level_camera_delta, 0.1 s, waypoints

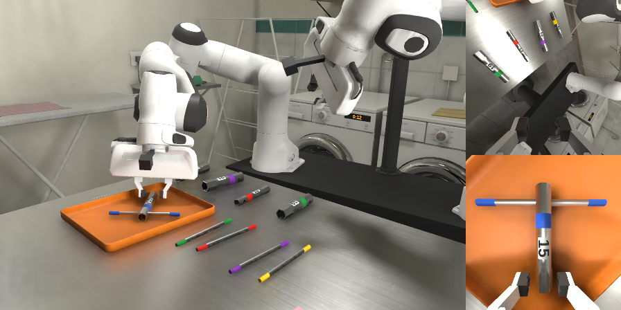R -182 370 930, -4 94 -35, -100 -3 3, 33. L 178 136 918, -29 80 53, -21 -59 78, 36. Camera 1244, 0 29 96, 100 -1 0

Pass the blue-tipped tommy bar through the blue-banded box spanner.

R509449521500500500500 L500500500500499499501
